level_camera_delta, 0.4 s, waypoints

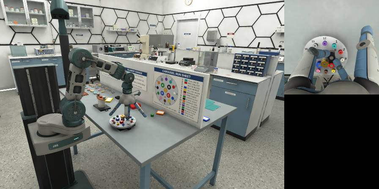R -86 489 975, 0 100 0, -8 0 -100, 20, tips 0 -19 157, 114 0 147, 0 19 157, -113 0 147. Base. Camera 1407, 1 33 94, 100 -2 0

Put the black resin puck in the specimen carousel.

R500508497499501500485t500507497i501500500m500489495r499500500 B500500500
